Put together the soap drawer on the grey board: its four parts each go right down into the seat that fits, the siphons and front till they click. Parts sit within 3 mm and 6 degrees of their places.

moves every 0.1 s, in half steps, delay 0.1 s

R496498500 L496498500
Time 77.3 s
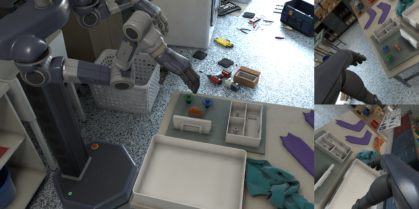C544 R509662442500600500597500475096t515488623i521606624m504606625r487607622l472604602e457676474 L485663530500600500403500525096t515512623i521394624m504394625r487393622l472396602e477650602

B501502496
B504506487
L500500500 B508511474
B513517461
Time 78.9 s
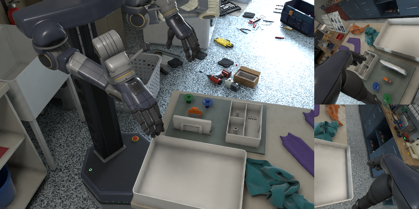C544 R482662401500600500565500424096t515488623i521606624m504606625r487607622l472604602e457676456 L512663486500600500435500576096t515512623i521394624m504394625r487393622l472396602e547650550

B505507484
hold
hold
hold
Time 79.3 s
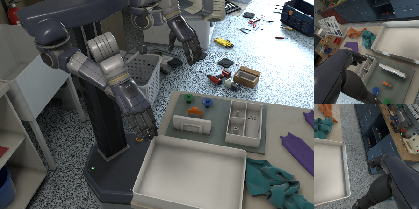C544 R480662399500600500563500422096t515488623i521606624m504606625r487607622l472604602e457676456 L512663484500600500437500578096t515512623i521394624m504394625r487393622l472396602e549650547

hold
L500500500
R500500500
hold
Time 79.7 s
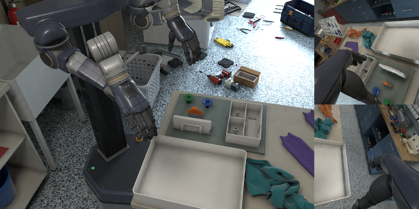C544 R480662399500600500563500422096t515488623i521606624m504606625r487607622l472604602e457676456 L512663484500600500437500578096t515512623i521394624m504394625r487393622l472396602e549650547

hold
hold
Lr500501500
Li501500500m501500500r500518501l500505503
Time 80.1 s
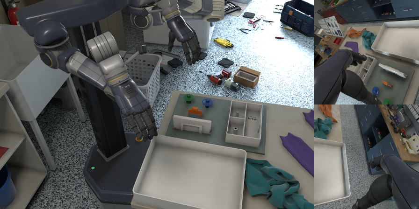C544 R480662399500600500563500422096t515488623i521606624m504606625r487607622l472604602e457676456 L512663484500600500437500578096t515512623i521394624m504394625r487393622l472396602e549650547

Li502500500r500547490l503533506
Li502500500m502500500r502562461l507560489
Lr503544450l507557460
Lr502518458l502529455
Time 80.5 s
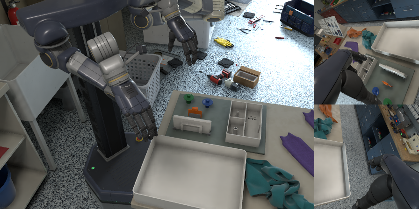C544 R480662399500600500563500422096t515488623i521606624m504606625r487607622l472604602e457676456 L512663484500600500437500578096t515512623i523394624m506394625r489458586l478456591e549650547

Lr501502481l501505470
Ll501499491
L498500502t500497501i501506501m500503500r500500497l501499496
L500506504500504500500t500489501i501515501m500512500e503506512
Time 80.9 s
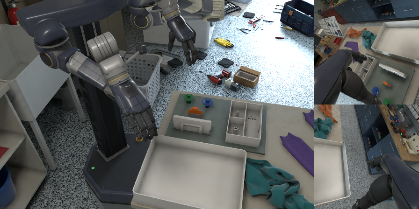C544 R480662399500600500563500422096t515488623i521606624m504606625r487607622l472604602e457676456 L512663484500600500437500578096t515512623i523396625m506394625r490460567l479461562e549650547

L501512508500508500500t500489501i500514501m500512500r500500499e505508527
L502524514500512500500t500487500i500511500m500512500l500500499e507512545
L504534519500516500500t500489500i500511500m500512500e508520559
L508546523500522500500t500488500i500511500m500512500e504526577
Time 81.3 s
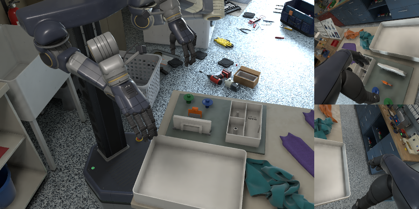C544 R480662399500600500563500422096t515488623i521606624m504606625r487607622l472604602e457676456 L513669487500600500444500583069t515496624i524414626m506410625r490460566l479461560e550652556

L509556525500526500500t500487500i500511500m500512500e500534591
Re500500502 L509560527498528500500t500489500i500512500m500512500e495552584
L507560527498528500500t500490500i500511500m500512500e488572571
L507560525500528500500t500491500i500506500m500510500
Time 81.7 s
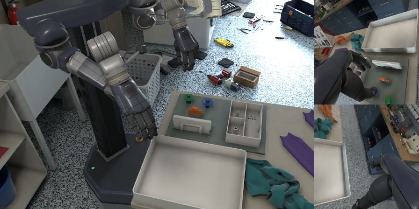C544 R480662399500600500563500422096t515488623i521606624m504606625r487607622l472604602e457676456 L516682492500600500462500593040t515482624i524429626m506426625r490460566l479461559e549663574

L507560525500528500500t500492500i500504500m500505500
L507560525500528500500t500497500m500503500
L507560525500528500500t500501500e459590546
L507560525500528500500t500496499i500503499m500504499r500500499
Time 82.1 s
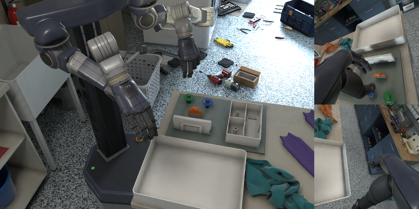C544 R480662399500600500563500422096t515488623i521606624m504606625r487607622l472604602e457676456 L518695498499600500483500599029t515476625i524433626m506432625r490460566l479461559e542682586

L508560523500528498500t500498500i500500499m500501500r500499500
L508560523500528498500i500499500
L508560523500528500500m500498500r500500501
L508562521500528500500
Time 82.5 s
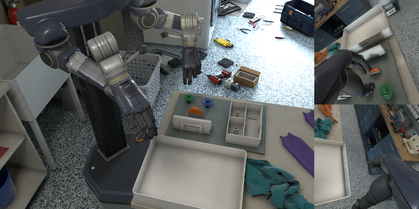C544 R480662399500600500563500422096t515488623i521606624m504606625r487607622l472604602e457676456 L520709502500600500504500600027t515474624i524432625m506433625r490459566l479461559e530696595

L506562521500528498500e455534529
L504552517500526498500
L503542512500520500500
L501530508500514500500
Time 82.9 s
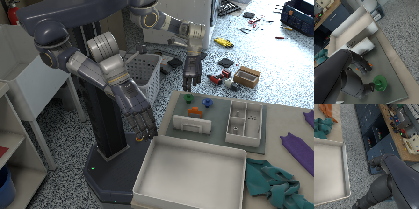C544 R480662399500600500563500422096t515488623i521606624m504606625r487607622l472604602e457676456 L522720506500600500521500598027t515474625i524432625m506432625r490460566l479461559e523702599

L500518504500508500500
L498508502500504500500
hold
hold
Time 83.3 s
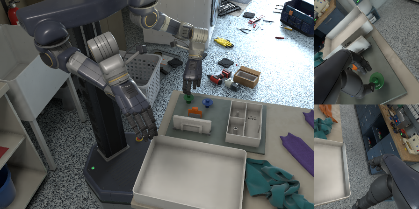C544 R480662399500600500563500422096t515488623i521606624m504606625r487607622l472604602e457676456 L522724506500600500527500596027t515474625i524432625m506432625r490460566l479461559e520704600

hold
hold
L496498502
hold
L496498502
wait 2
L500514500t500496500i500504500m500503500
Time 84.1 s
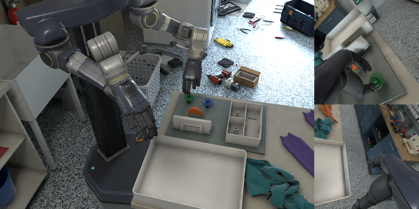C544 R480662399500600500563500422096t515488623i521606624m504606625r487607622l472604602e457676456 L522723507500600500527500596027t515474625i524432625m506432625r490460566l479461559e520704600

L500528500t500494500i500505500m500504500
L500532502500502498500i500506500m500504500
L498528502t500495500i500506500m500504500
L498518500t500495500i500506500m500504500
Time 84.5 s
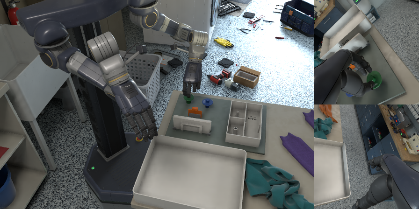C544 R480662399500600500563500422096t515488623i521606624m504606625r487607622l472604602e457676456 L522728507500600500527500596018t515469625i524437626m506436625r490460566l479461559e517706601

L498510500i500506500m500504500
Lt500495500i500506500m500504500
Lt500499500i500506500m500504500
Lt500496499i499502499m500501500r500500499
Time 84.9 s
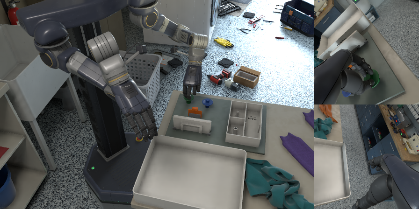C544 R480662399500600500563500422096t515488623i521606624m504606625r487607622l472604602e457676456 L522731507500600500527500596008t515465625i524444626m506440625r490460566l479461559e516707601

Lt501490496i498503498m500503498r500500497l500500498
Lt501484494i498505497m500505497
Lt501486495r500500497l501500497
Li499508497m500507497r500500497
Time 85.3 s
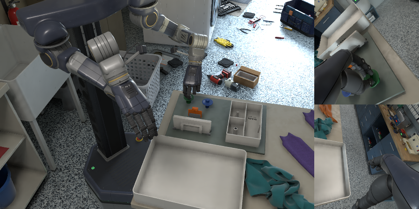C544 R480662399500600500563500422096t515488623i521606624m504606625r487607622l472604602e457676456 L522731507500600500527500596006t515463624i524444626m506440625r490460564l478461558e516707601

Lr500500497l501499498
Lr500500497l500500498
L498490502
L498480502r500500497l500500498
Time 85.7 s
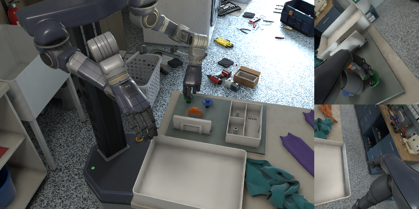C544 R480662399500600500563500422096t515488623i521606624m504606625r487607622l472604602e457676456 L522731507500600500527500596005t515463624i524445625m506440625r490460560l479460555e516707601

L498468500
L500456498r500499498l500499498
L510450485e548468483
L524450468
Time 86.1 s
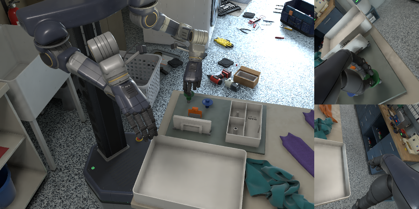C544 R480662399500600500563500422096t515488623i521606624m504606625r487607622l472604602e457676456 L523723506500600500527500596005t515463624i524445625m506440625r491460558l479460553e522703599

L542456448r499499499l500499499
L553466433
L560474426e559462434
L562480426m499508497r500499499e549464433
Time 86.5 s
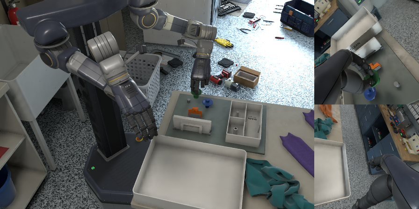C544 R480662399500600500563500422096t515488623i521606624m504606625r487607622l472604602e457676456 L533715494500600500528500596005t515463624i524445625m506440625r490459557l478459552e536694586

L562486426e542468430
L562492426e534470429
L562496424e528472427
L562500424e522474424
